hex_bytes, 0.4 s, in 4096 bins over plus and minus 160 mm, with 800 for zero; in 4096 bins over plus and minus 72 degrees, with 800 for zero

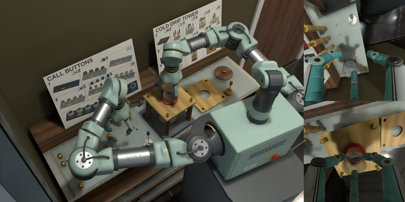R 81 1109 915, 0 100 -1, 99 0 -12, 51, tips 0 -33 145, 29 17 146, -29 17 146. L -129 1098 722, 0 100 0, 76 0 -65, 69, tips 0 43 146, 37 -21 146, -37 -22 147. Base. Camera 1345, 0 79 61, 100 0 0

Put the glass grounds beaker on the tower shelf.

7FA80A7FC7FE8017F396080070F83A9168A185D6CF8A586F800800800800800800820800800800800800800800800800800800800
